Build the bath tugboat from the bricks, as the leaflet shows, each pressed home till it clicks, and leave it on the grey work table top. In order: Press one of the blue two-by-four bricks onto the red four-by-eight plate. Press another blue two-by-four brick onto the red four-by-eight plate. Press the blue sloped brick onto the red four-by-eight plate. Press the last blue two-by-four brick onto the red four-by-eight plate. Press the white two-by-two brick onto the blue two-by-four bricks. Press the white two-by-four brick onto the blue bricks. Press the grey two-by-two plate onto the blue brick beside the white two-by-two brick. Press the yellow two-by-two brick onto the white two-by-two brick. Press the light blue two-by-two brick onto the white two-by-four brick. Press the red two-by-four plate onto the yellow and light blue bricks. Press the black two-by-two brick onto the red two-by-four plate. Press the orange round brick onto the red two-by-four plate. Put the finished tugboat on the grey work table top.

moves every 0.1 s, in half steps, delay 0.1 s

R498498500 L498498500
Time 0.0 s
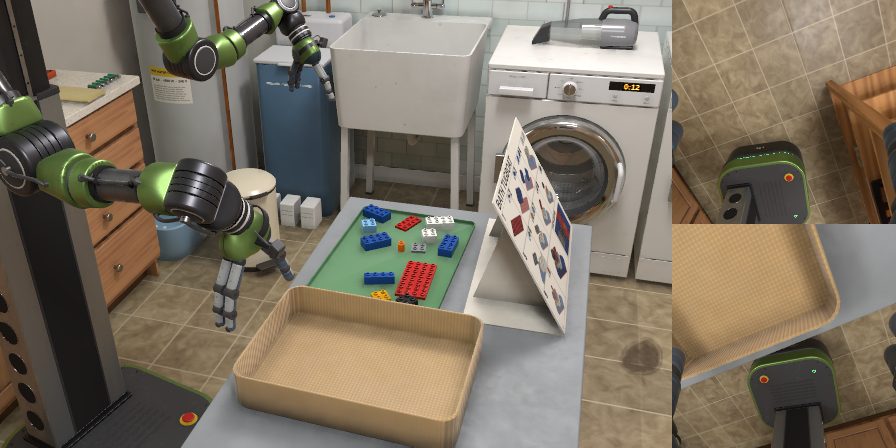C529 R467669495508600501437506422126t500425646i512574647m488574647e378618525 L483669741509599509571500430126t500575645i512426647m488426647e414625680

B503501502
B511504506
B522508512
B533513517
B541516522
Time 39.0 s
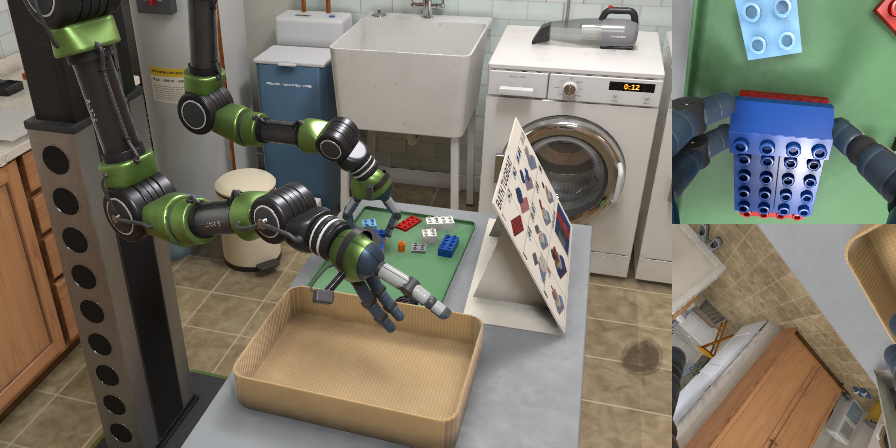C529 R526654458568569477462560570126t500425646i512574647m488574647e415647534 L518710614500600501599500485058t500536645i512462646m488462646e425648656

L498516500
L498520500
L498528502
L498532502
L498530502500500502500
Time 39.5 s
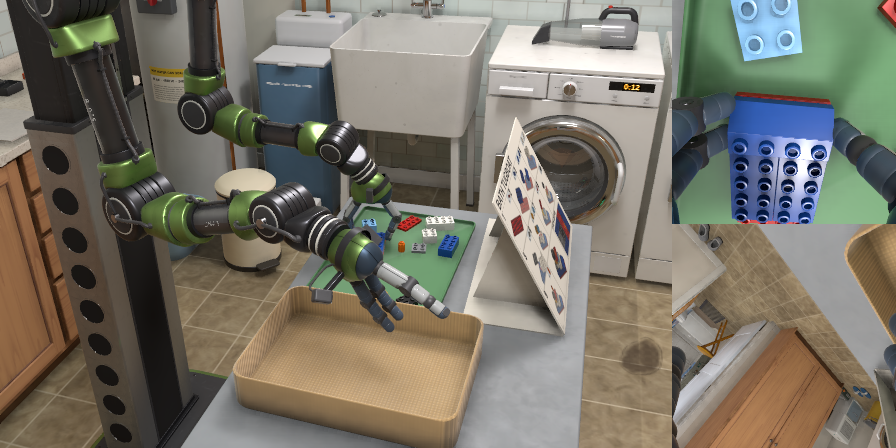C529 R526653459568569477462560570126t500425646i512574647m488574647e415647534 L519712614501600501599499485057t500536644i512461646m488461646e425648656

hold
hold
hold
L496512502
L496502502t500480496i500518498m500518498
L496500502t500493499i500506500m500506500
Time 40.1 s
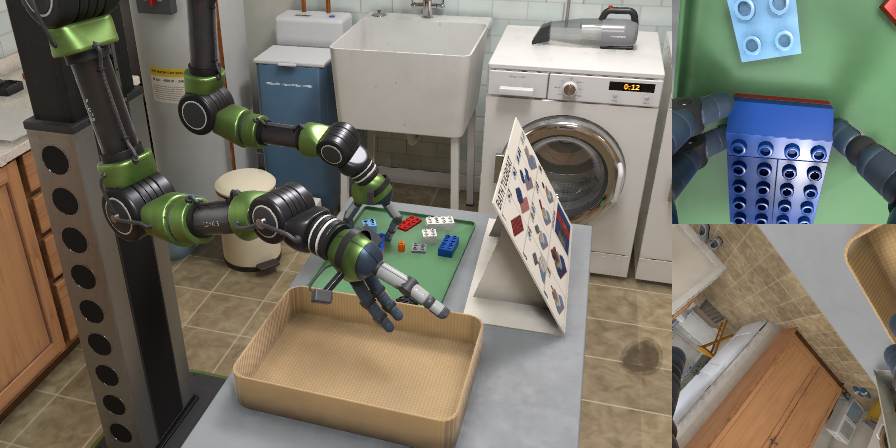C529 R526653459568569477462560570126t500425646i512574647m488574647e415647534 L519712614500600501599500485057t500535644i512461646m488461646e425648656

Lt500501500i500499500m500499500
L496500502t500502500i500498500m500498500
Lt500503500i500497500m500497500
Lt500503500i500496500m500496500
Lt500503500
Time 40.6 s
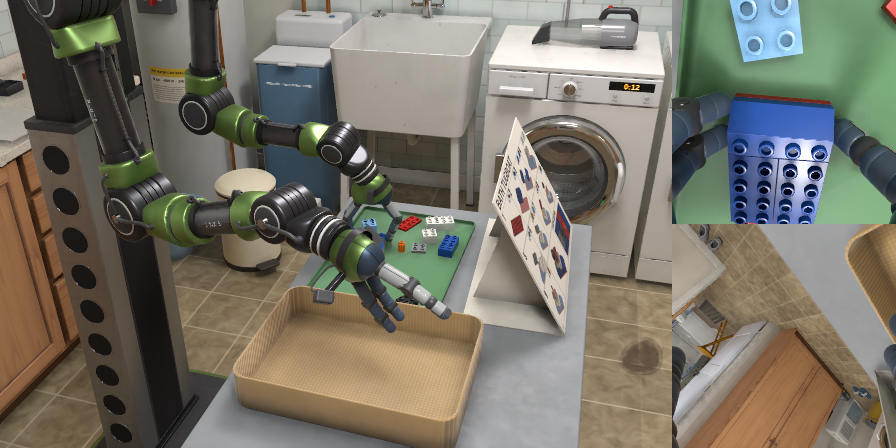C529 R526653458568569477462560570126t500425646i512574647m488574647e415647534 L518712614500600501599501485064t500539644i512458646m488458646e425648656

Lt500504500i500499500m500499500
Lt500503501
Lt500503501
hold
hold
L500494502
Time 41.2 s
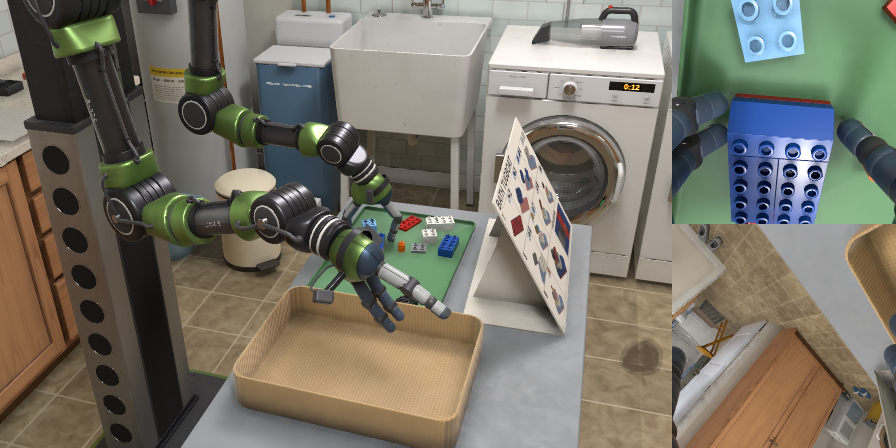C529 R526653458568569477462560570126t500425646i512574647m488574647e415647534 L518712614500600501599500485071t500544645i512456646m488456646e425648656

L500472502
L502448500500498500500
L518436496500482500500
L543438490500460500500t500502500i500498500m500498500
L576452481500432500500
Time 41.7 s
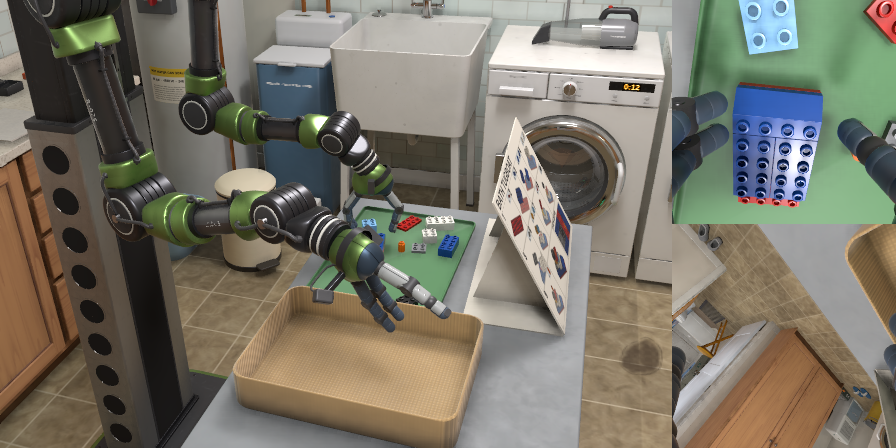C529 R526653459568569477462560570126t500425646i512574647m488574647e415647534 L521703614500600501600500492071t500544645i512456646m488456646e427648655

L603468475500408500500
L619480471500392498500
L627488470500386498500
L629494470500384496500
L625500471500386498500
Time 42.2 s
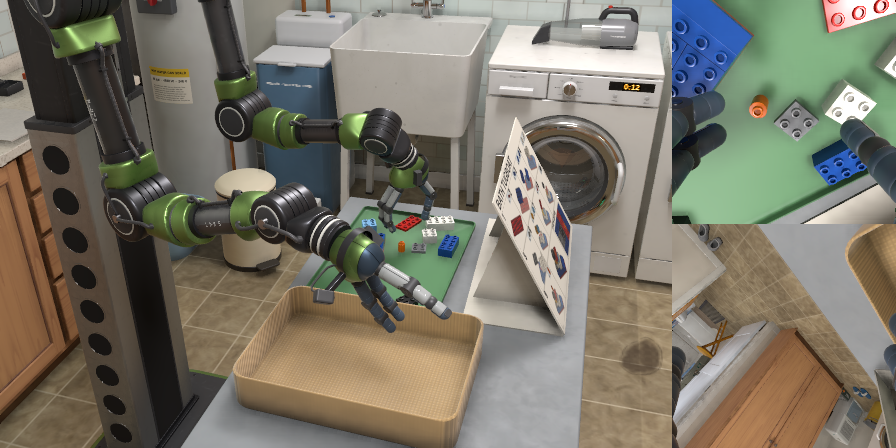C529 R527654458568569477462560570126t500425646i512574647m488574647e415647534 L543700608499600500581501558074t500546645i512455646m488455646e454646640

L613508474500398498500
L592514480500414498500
L559512487500444498500
hold
hold
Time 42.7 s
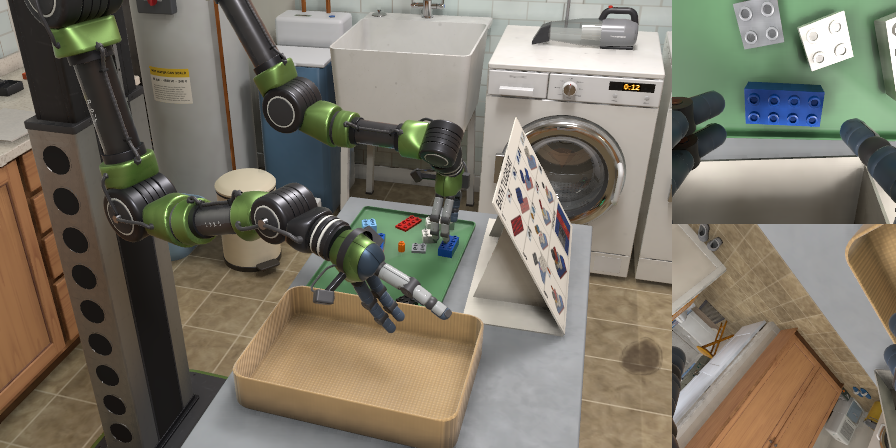C529 R527654458568569477462560570126t500425646i512574647m488574647e415647534 L561702604500600500540500592074t500546645i512455646m488455646e478636628

hold
hold
hold
L500510500
L500522500
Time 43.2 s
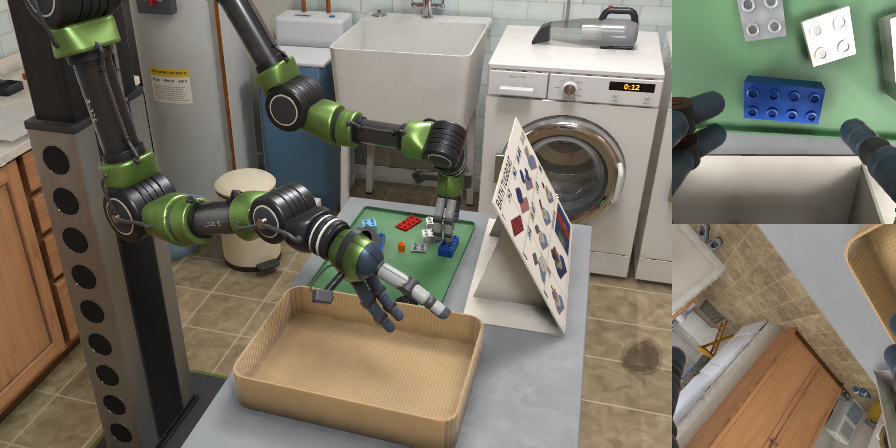C529 R526654458568569477462560570126t500425646i512574647m488574647e415647534 L561702604500600500539500592074t500546645i512455646m488455646e478636628

L498534500
L498540500t500495500i500505500m500505500
L498540500i500506500
L498534502t500495500m500505500
L498524502t500495500i500505500m500505500
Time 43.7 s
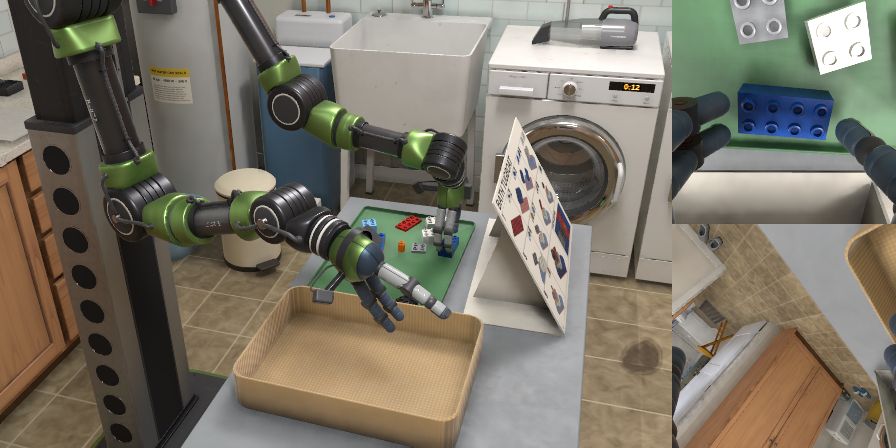C529 R526653458568569477462560570126t500425646i512574647m488574647e415647534 L561709603500600500539500592066t500542645i512459646m488459646e479635627

Lt500495500i500505500m500505500
Lt500495500i500505500m500505500
Li500503500m500503500
Lt500485498i500511499m500511499
Lt500475494i500519497m500519497
Lt500472492i500522496m500522496
Lt500471492i500523496m500523496
Lt500472492i500523495m500523495
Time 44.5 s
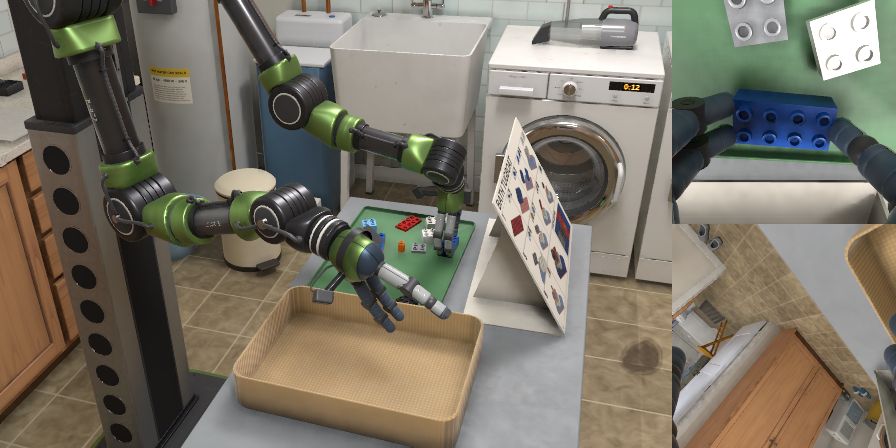C529 R526654458568569477462560570126t500425646i512574647m488574647e415647534 L561711604500600500539500592058t500537645i512462646m488462646e480635627

hold
L498488502
L498466502
L488446497500508500500
L469434491500524500500
L437440482500550500500
L402454473500580500500
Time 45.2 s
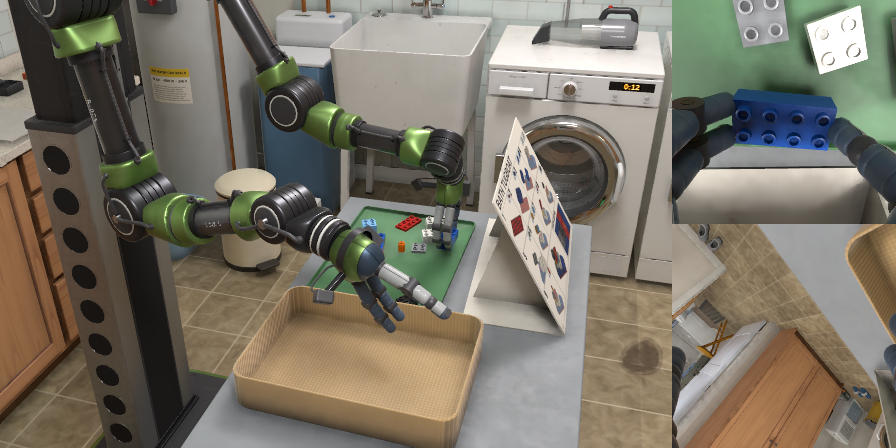C529 R526654458568569477462560570126t500425646i512574647m488574647e415647534 L559703603500600500545500589058t500537645i512462646m488462646e473639629

L375472464500602500500
L357488459500616500500
L351498458500620500500
L351506458500622500500
L365514461500612500500
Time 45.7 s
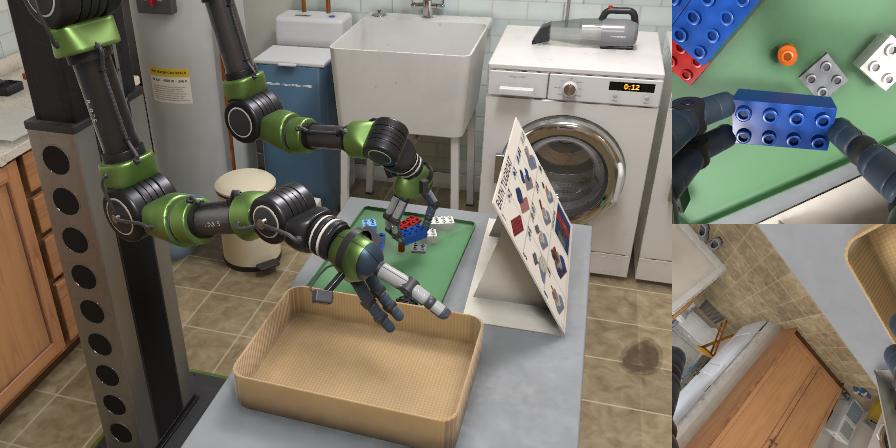C529 R526653458568569477462560570126t500425646i512574647m488574647e415647534 L533699595499600500592500539058t500537645i512462646m488462646e446648642

L385522467498596500500
L416524476498570500500
hold
L476508494498518500500
hold
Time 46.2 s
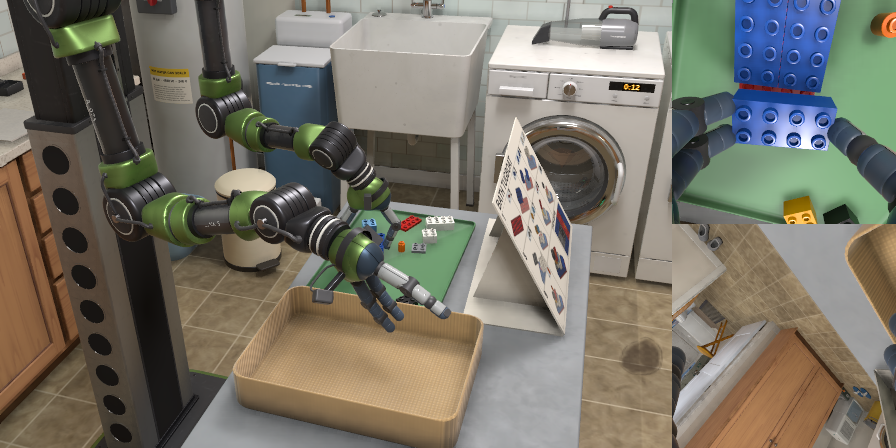C529 R526653458568569477462560570126t500425646i512574647m488574647e415647534 L515703590500600501599500486058t500537645i512462646m488462646e435649652

hold
hold
L500502502500500502500
L500506504500498502500
L500516504
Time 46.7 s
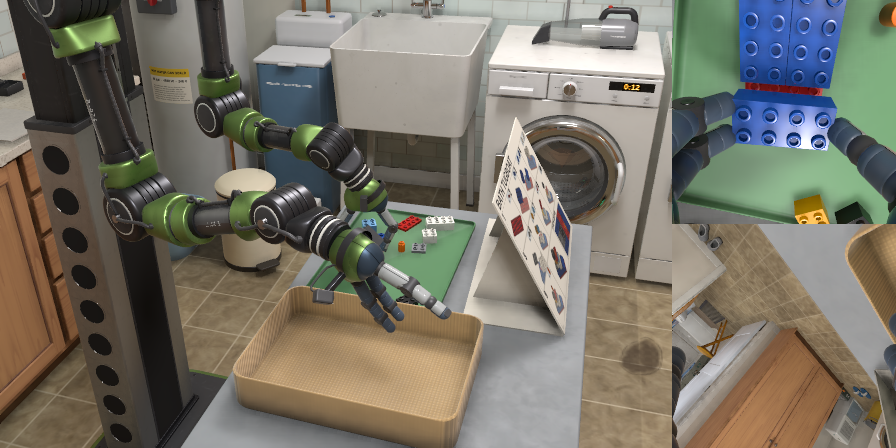C529 R526653458568569477462560570126t500425646i512574647m488574647e415647534 L514703589499600500599501484058t500537645i512462646m488462646e435649652

L498522504
L498524504
L500522504
L500518504
L500516504
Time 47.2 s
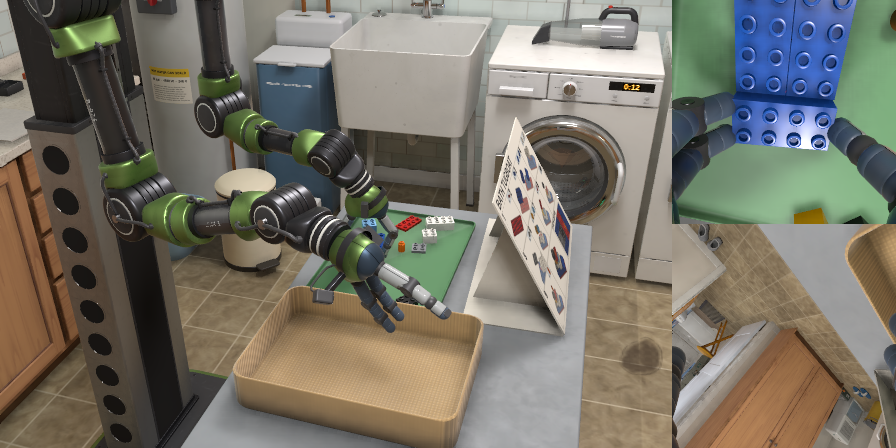C529 R526654458568569477462560570126t500425646i512574647m488574647e415647534 L515708590499600500599501485058t500537645i512462646m488462646e435649652

L500516502
L498518502
L498524502
L498532502
L498532504
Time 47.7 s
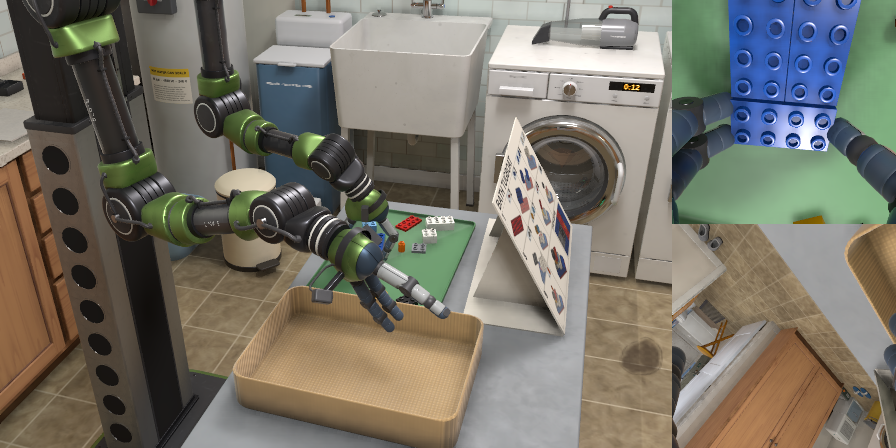C529 R526653459568569477462560570126t500425646i512574647m488574647e415647534 L515710590500600500599500485057t500536644i512462646m488462646e435649652

hold
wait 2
L496512504
L496502504t500480496i500518498m500518498
L496500504t500493499i500506500m500506500
L496500502t500501500i500499500m500499500
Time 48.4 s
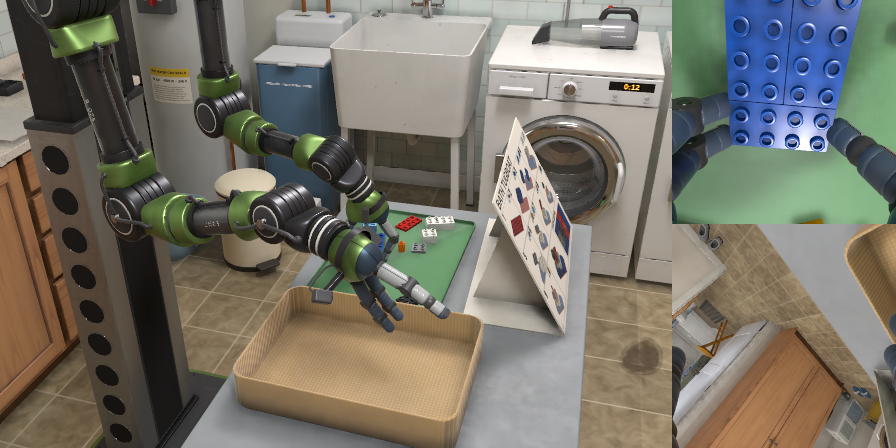C529 R526654458568569477462560570126t500425646i512574647m488574647e415647534 L515710590499600500599501485058t500536644i512461646m488461646e435649651

Lt500502500i500498500m500498500
Lt500503500i500497500m500497500
Lt500503500i500496500m500496500
Lt500503500
Lt500504500i500499500m500499500
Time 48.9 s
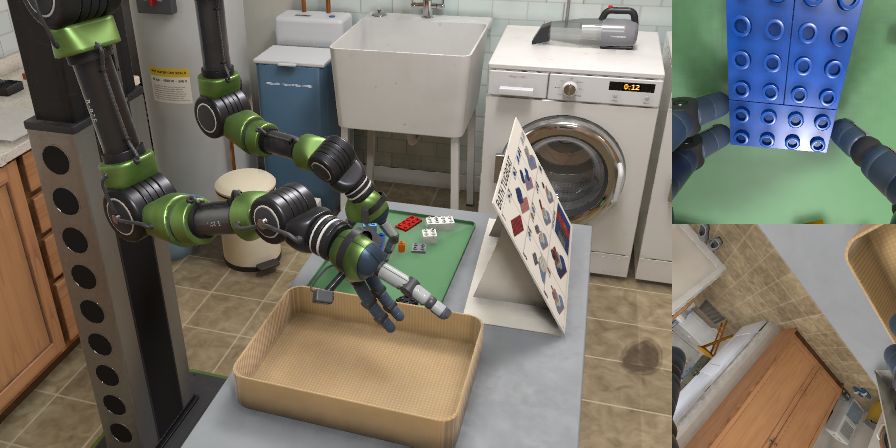C529 R526653458568569477462560570126t500425646i512574647m488574647e415647534 L514710590499600500599501485066t500540644i512457646m488457646e435649652

hold
Lt500503501
hold
L500498502i500501501m500501501
L500492502
L500472502
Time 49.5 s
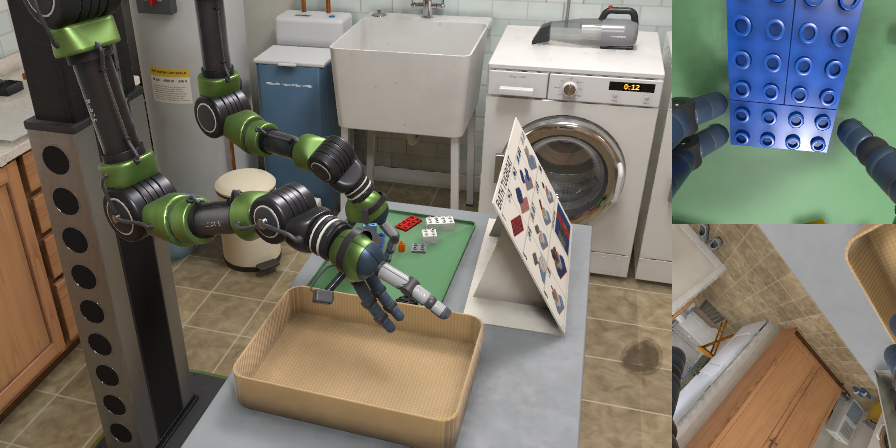C529 R526653458568569477462560570126t500425646i512574647m488574647e415647534 L515710590499600500599501485071t500544645i512456646m488456646e435649652

L505450507t500495500i500504500m500504500
L534440527500496500500t500487501i500512500m500512500
L570444551500492500500i500512500
L604458574500488500500t500499500i500501500m500501500
L624474588500484498500t500492498i500507499m500507499
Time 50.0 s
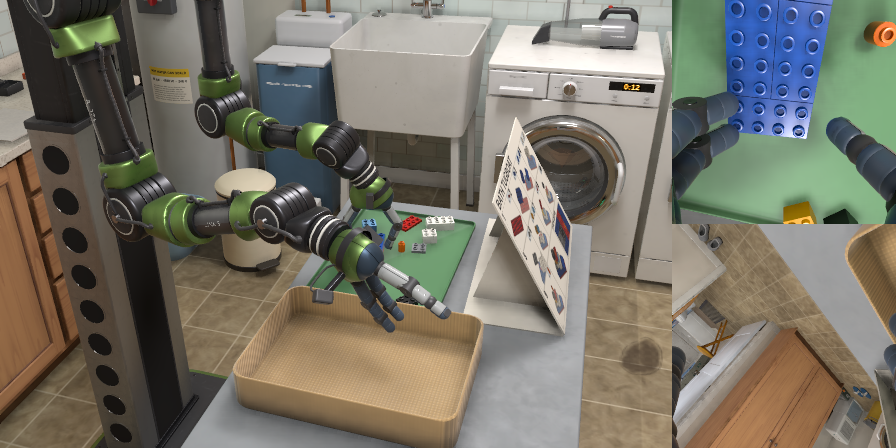C529 R526653458568569477462560570126t500425646i512574647m488574647e415647534 L521701594499600500599501488050t500533646i512467647m488466647e437649650

L632490594500484498500t500497500i500504500m500504500
L630500592500484498500t500491498i500507499m500507499
L613510581500486498500t500483495i500514497m500514497
L590516567502488498500t500501500i500501500m500501500
L556516543i500497501
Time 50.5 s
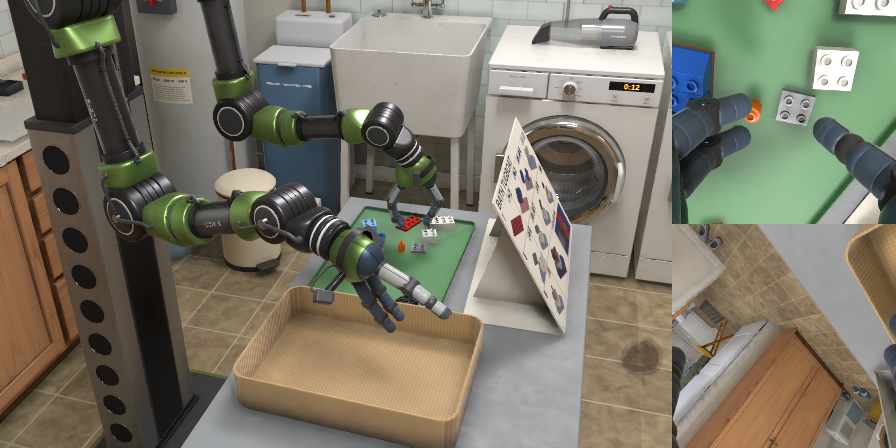C529 R526654458568569477462560570126t500425646i512574647m488574647e415647534 L546700611499600499600501498028t500521643i512476645m488476645e450648645

L528510523t500510503
hold
Li500499500
Lm500499500
hold
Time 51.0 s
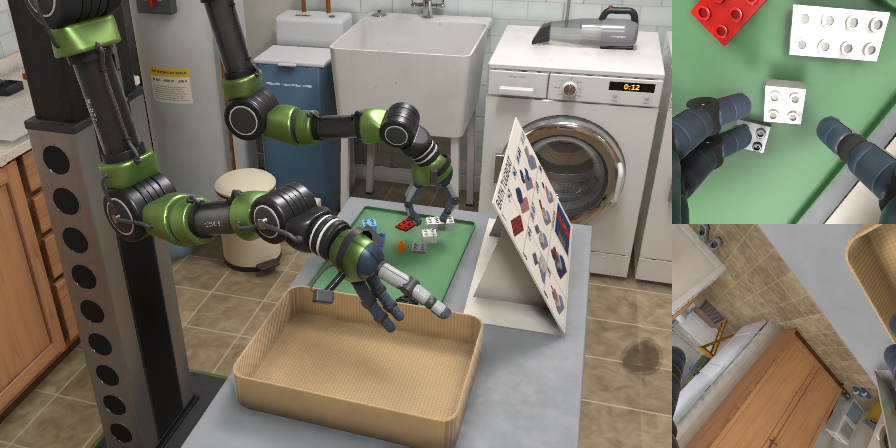C529 R526653458568569477462560570126t500425646i512574647m488574647e415647534 L551702615500600500600500500042t500530645i512471647m488471646e452647644

L500504502
L500516500
L500528500
L498536500
L498540500t500495500i500505500m500505500
L498536500
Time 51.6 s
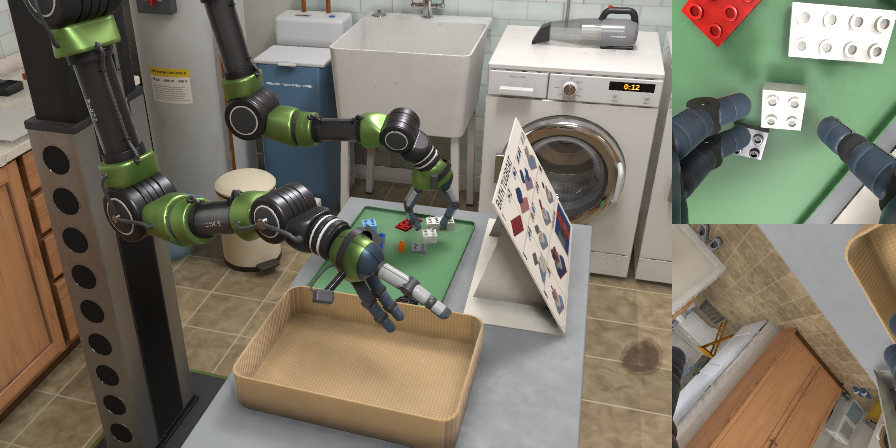C529 R526654458568569477462560570126t500425646i512574647m488574647e415647534 L552706615500600500600500500043t500530645i512471647m488471646e453647644

L498528502t500495500i500505500
L498516502t500495500i500505500m500505500
Lt500495500i500505500m500505500
Lt500495500i500505500
Lt500496499i500503499m500503499
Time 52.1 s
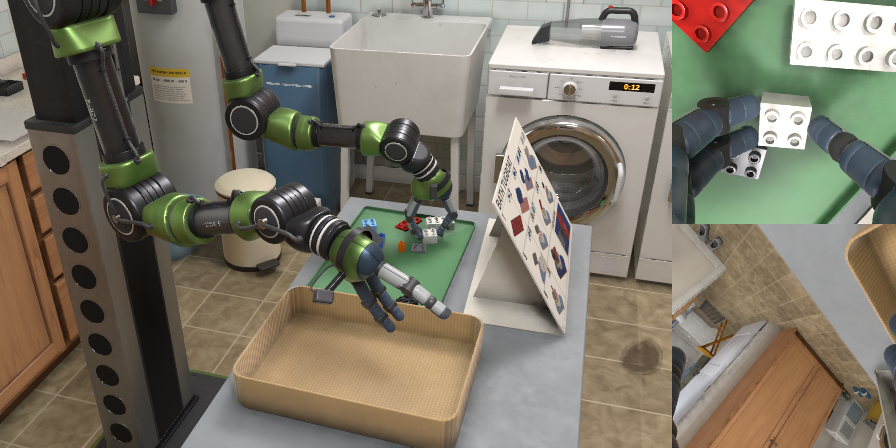C529 R526653458568569477462560570126t500425646i512574647m488574647e415647534 L551711615500600500600500500029t500523646i512478647m488478647e453647644

Lt500486495i500510497m500510497
Lt500477489i500517493m500517493
Lt500474488i500520493m500520493
Li500521492m500521492
hold
L498496500
L500480500
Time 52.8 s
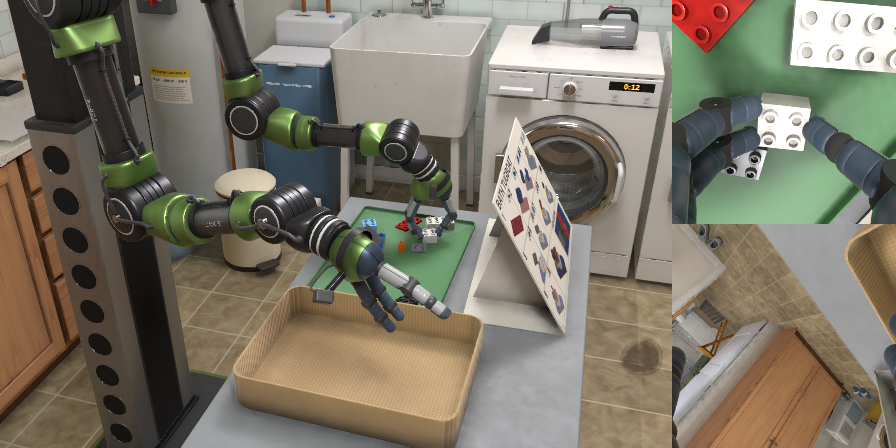C529 R526653458568569477462560570126t500425646i512574647m488574647e415647534 L551711615500600500600500500026t500521644i512478646m488478646e453647644

L496458498
L475438490498504500500
L444430475500508500500
L406444457500512500500
L375462442500514500500
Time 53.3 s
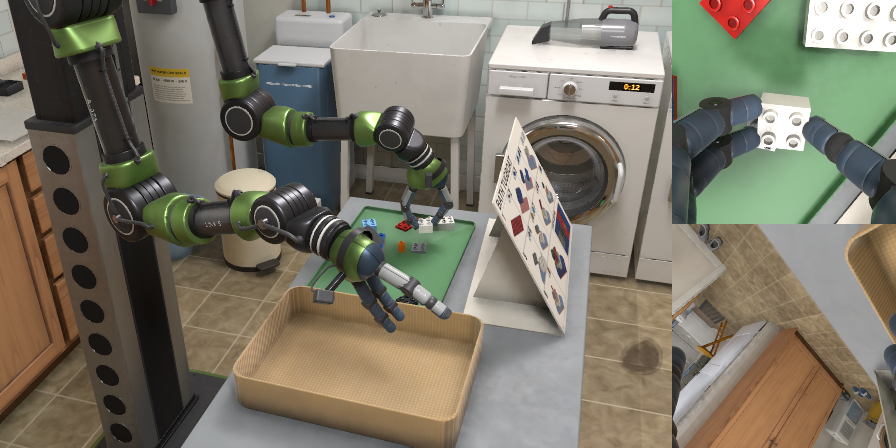C529 R526654458568569477462560570126t500425646i512574647m488574647e415647534 L545701612500600500600500497026t500521644i512478646m488478646e447648646

L359484437500516500500
L357498435500516502500
L379510445500514502500
L404518457500512502500
L440516474
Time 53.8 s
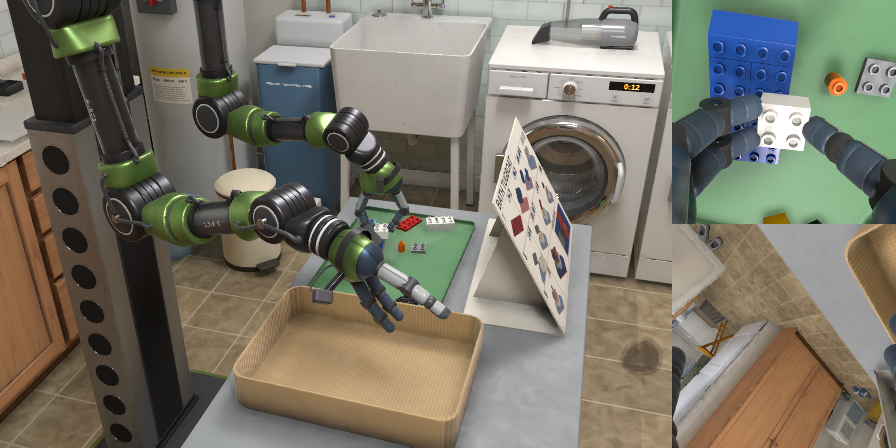C529 R526653458568569477462560570126t500425646i512574647m488574647e415647534 L519700600500600501599500487026t500521644i512478646m488478646e432649653

hold
hold
L496500500
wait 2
L498508500502500504500
L498514500503500506500t500477490
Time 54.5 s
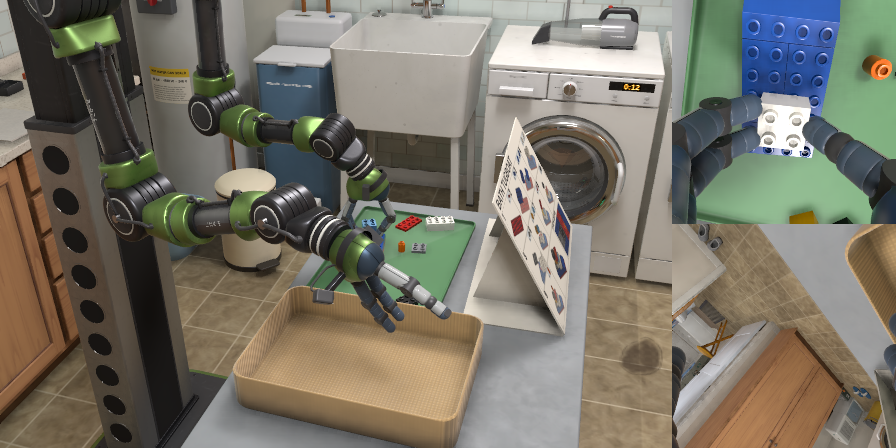C529 R526654458568569477462560570126t500425646i512574647m488574647e415647534 L516701598500600500599500485026t500521644i512478646m488478646e431648655

L498518500
L500516500
L500514502
L500514502
L498518502
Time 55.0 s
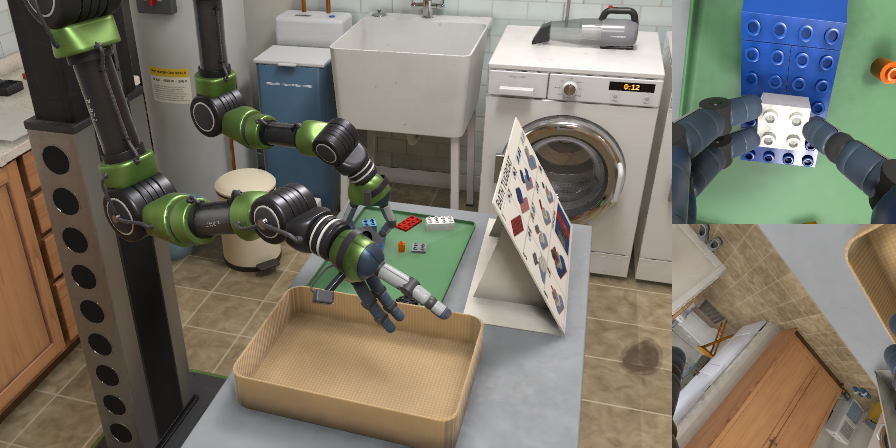C529 R526653458568569477462560570126t500425646i512574647m488574647e415647534 L516704598497600502599503485026t500520644i512478646m488478646e432649653

L498524502
hold
hold
hold
L498508504
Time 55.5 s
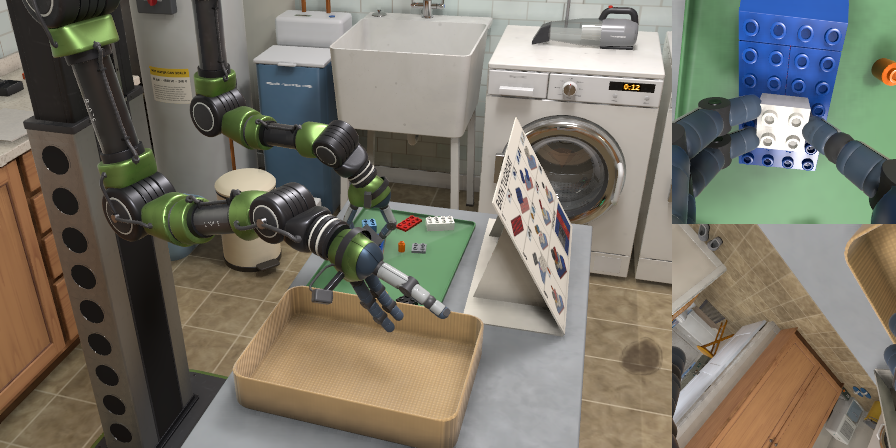C529 R526653459568569477462560570126t500425646i512574647m488574647e415647534 L516705598497600502599503485025t500520644i512478646m488478646e433648653

L498500504t500482493i500516495m500516495
L498498502t500494498i500506499m500506499
Lt500501500i500499500m500499500
Lt500502500i500498500m500498500
Lt500503500i500497500m500497500
Lt500503500i500496500m500496500
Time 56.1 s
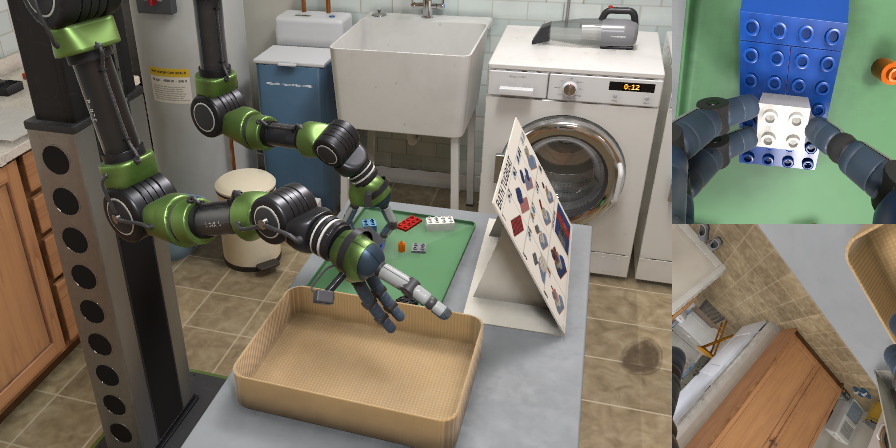C529 R526654458568569477462560570126t500425646i512574647m488574647e415647534 L516705598497600502599503485030t500523644i512476646m488476646e432649653

Lt500506501i500496500m500496500
hold
Lt500504501i500498500
hold
hold
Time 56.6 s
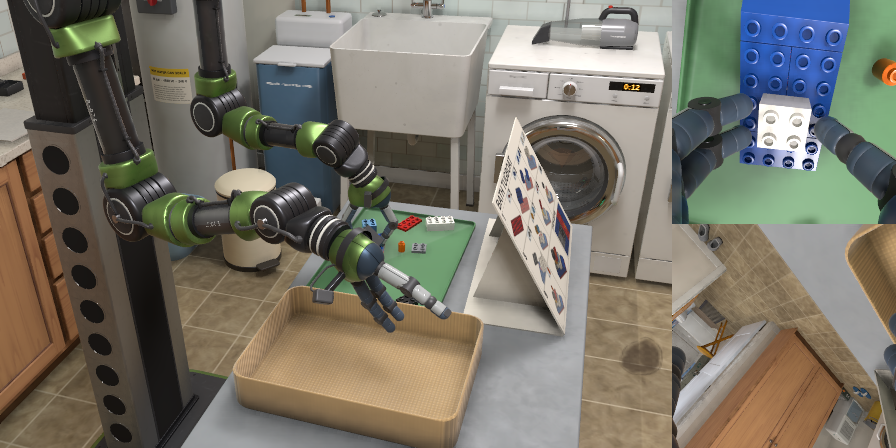C529 R526654458568569477462560570126t500425646i512574647m488574647e415647534 L516705598497600502599503485041t500529645i512471646m488471646e432649653

L498498502t500501500
L498494502
L498476502
L503456506t500505500i500495500m500495500
L532446525500496500500t500513500i500487500m500487500
L564448548500492498500t500516500i500484500m500484500
L596464571498488498500
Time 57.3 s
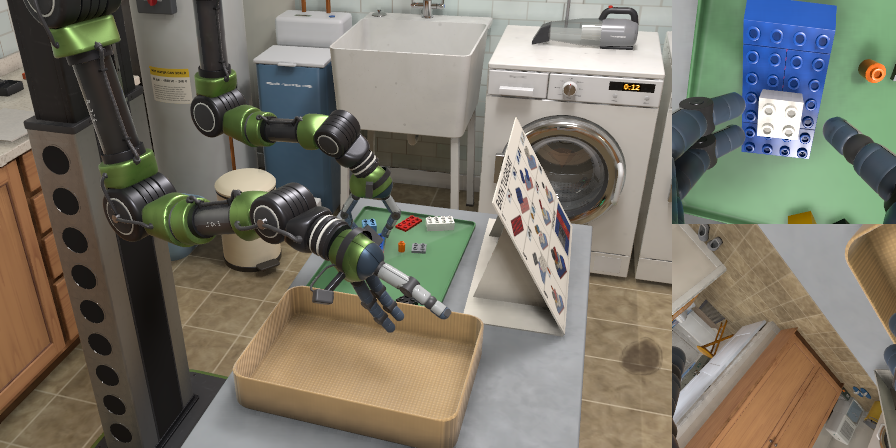C529 R526653458568569477462560570126t500425646i512574647m488574647e415647534 L519698601497600502599503487062t500540645i512461647m488462646e433649652

L615482585498488498500m500493500
L624498592498486498500
L626506594498486496500
L624514594500486496500
L618520589500488496500
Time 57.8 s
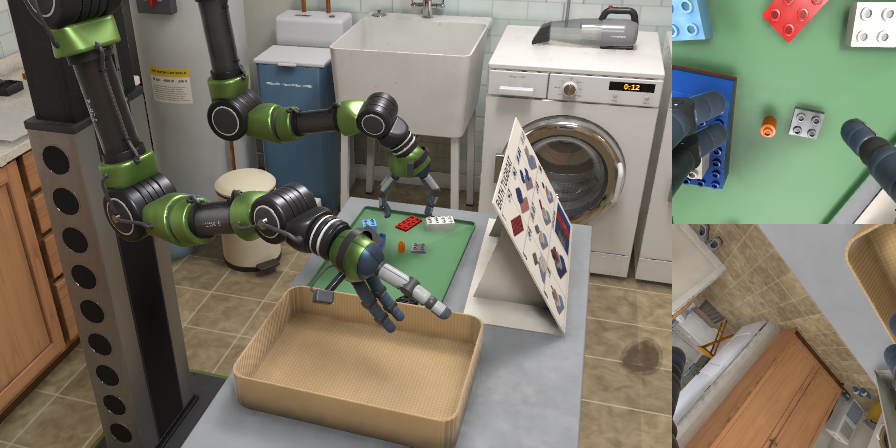C529 R526654458568569477462560570126t500425646i512574647m488574647e415647534 L544697618498600500600502496075t500546645i512455646m488455646e446648647

L601526578500490496500
L581528562500492496500
L551522539500494496500
L524512520
hold
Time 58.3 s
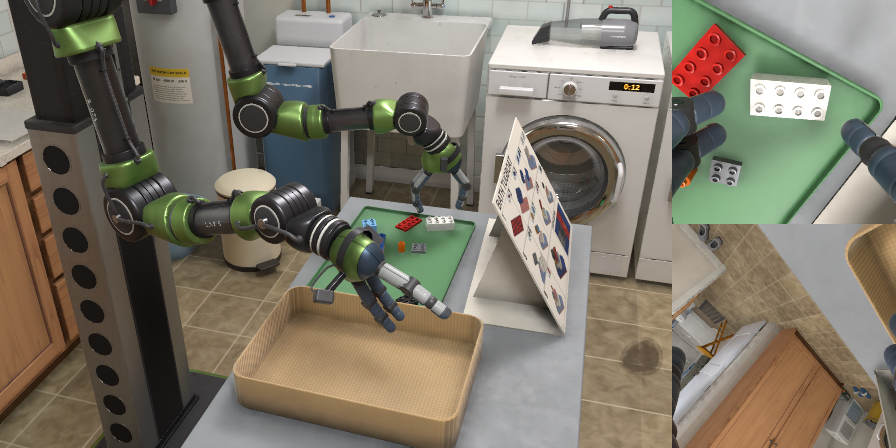C529 R527654459568569477462560570126t500425646i512574647m488574647e415647534 L559702629500600500600500502075t500546645i512455646m488455646e457646646

hold
hold
hold
L498512500
L498522500
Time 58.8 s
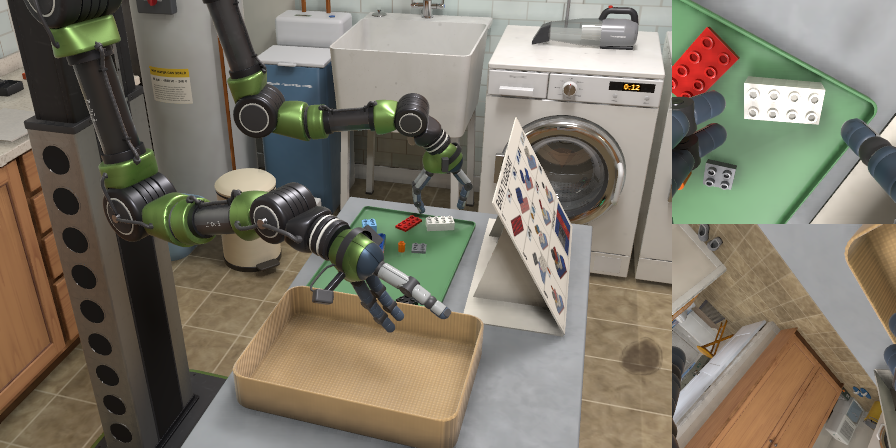C529 R526654458568569477462560570126t500425646i512574647m488574647e415647534 L559702630500600500600500502075t500546645i512455646m488455646e457646646

L498536500
L498540500t500495500i500504500m500505500
L498540500i500505500
L498534502t500495500i500505500m500505500
L498524502t500495500i500505500m500505500
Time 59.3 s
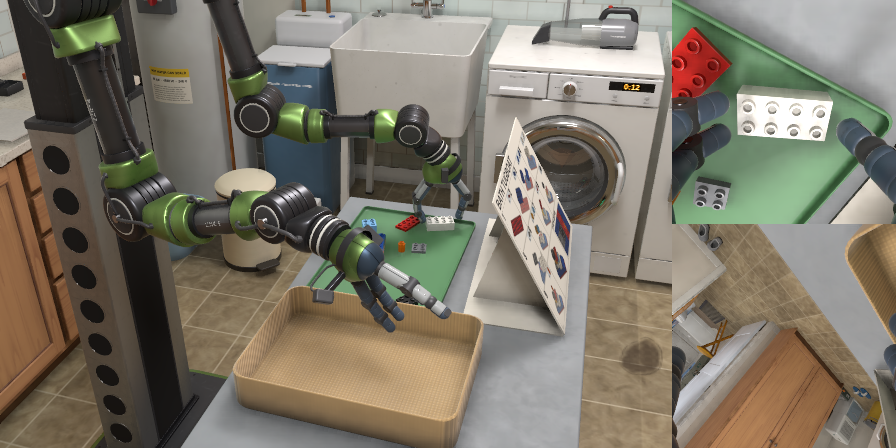C529 R526653458568569477462560570126t500425646i512574647m488574647e415647534 L559709629500600500600500502066t500542645i512459646m488459646e457646646

Lt500495500i500505500m500505500
Lt500495500i500505500m500505500
Lt500499500i500501500m500501500
Lt500489498i500508499m500508499
Lt500479495i500516497m500516497
Lt500471492i500522496m500522496
Lt500473493
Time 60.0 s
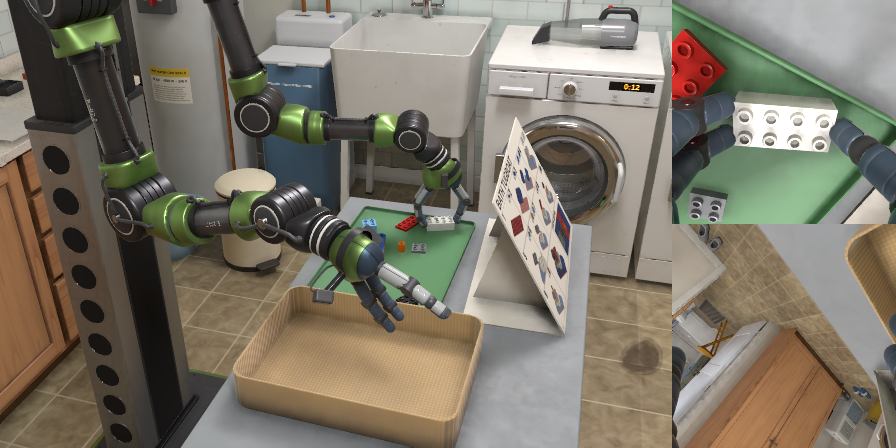C529 R526654458568569477462560570126t500425646i512574647m488574647e415647534 L559711629500600500600500502058t500537644i512462646m488462646e457646646

Lt500473493i500523496m500523496
Lt500473493
L498486500
L496466500
L475446488500502500500
L437438466500508500500
L395440444500512500500
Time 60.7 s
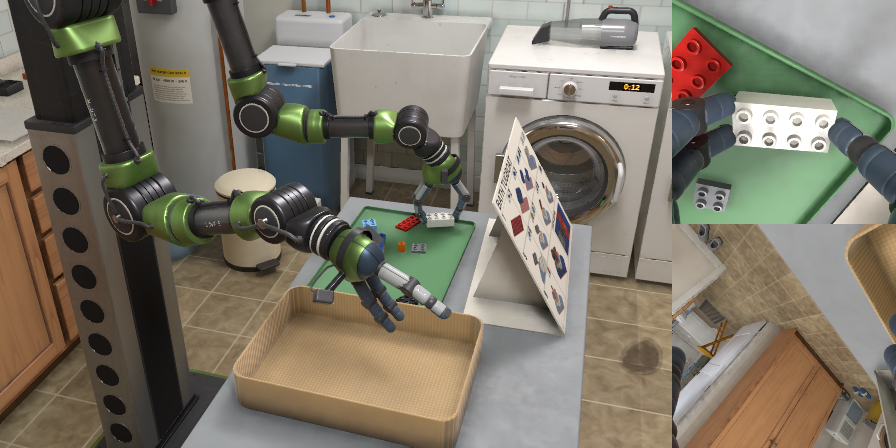C529 R527654459568569477462560570126t500425646i512574647m488574647e415647534 L558706629500600500600500501058t500537644i512462646m488462646e454647646

L364450427500516500500
L349462420500518500500
L343472417500520500500
L354486424500518502500
L377500437500516502500
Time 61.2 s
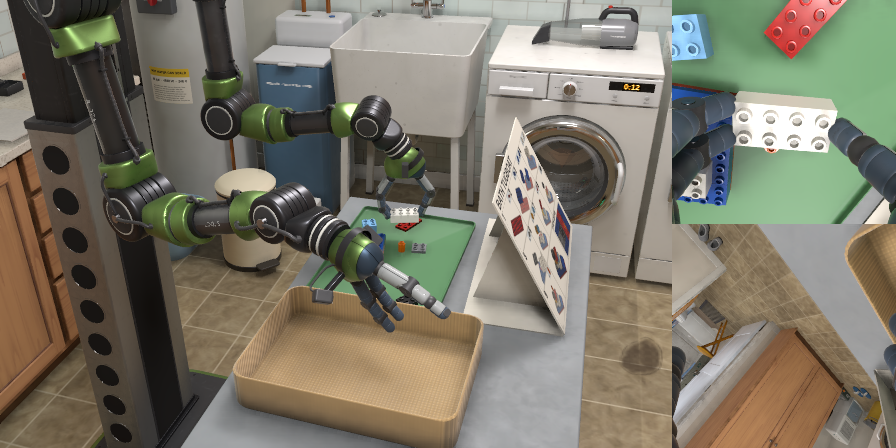C529 R526653458568569477462560570126t500425646i512574647m488574647e415647534 L531697614501600501600499490058t500537644i512462646m488462646e432649652

L414508456
L450508475
hold
L492502497
hold
